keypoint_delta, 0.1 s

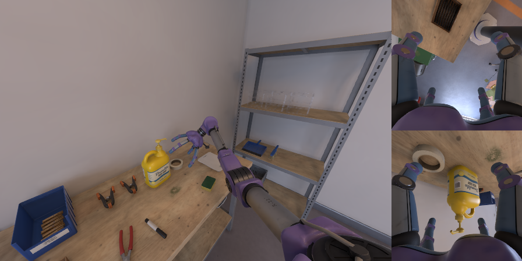R -97 480 754, -70 71 -8, -44 -51 -74, 195, tips 0 -110 179, 110 0 179, 0 109 179, -110 0 179. L -471 268 -16, 0 100 0, 86 0 52, 195, tips 0 110 179, 110 0 179, 0 -110 179, -110 0 179. Camera 666, 0 39 92, 100 0 0

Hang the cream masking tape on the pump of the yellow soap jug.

R491514499548505505512545504t500500500i500500500m500500500r500500500 L500500500500500500500500500
